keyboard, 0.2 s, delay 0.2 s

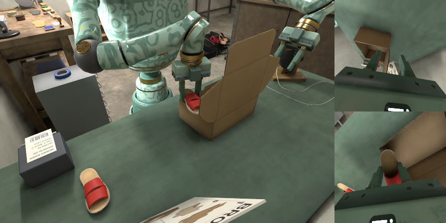R 58 368 539, -2 100 0, 97 2 23, 41. L 399 324 649, -50 79 -36, 60 1 -80, 51. Base. Camera 502, -3 63 78, 100 5 0

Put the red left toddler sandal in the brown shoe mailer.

R> d42 f2 w27 e2 x9
